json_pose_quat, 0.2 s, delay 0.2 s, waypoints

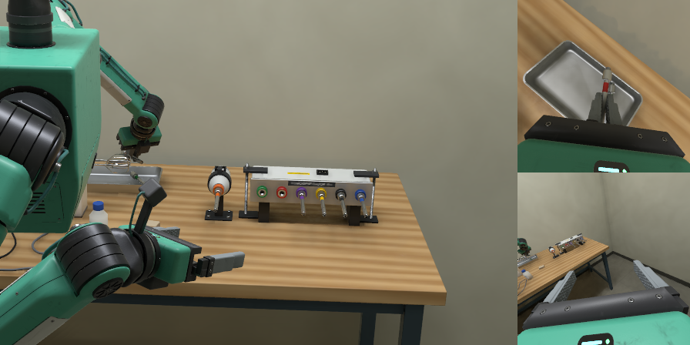R 347 -357 372, 63 74 -25, 76 -65 -1, 110. L 138 860 86, -27 53 -80, 88 47 1, 9. Base. Camera 350 -1461 883, 6 94 -34, 100 -5 4
{"right": {"position": [0.347, -0.357, 0.372], "rotation": [0.260, -0.719, -0.325, -0.557], "gripper": 0.110}, "left": {"position": [0.138, 0.860, 0.086], "rotation": [0.267, -0.490, -0.814, -0.164], "gripper": 0.009}, "base": [0.000, 0.000, 0.000]}

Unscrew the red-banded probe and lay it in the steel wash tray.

{"left": {"position": [0.133, 0.860, 0.076], "rotation": [0.268, -0.491, -0.812, -0.166], "gripper": 0.005}}
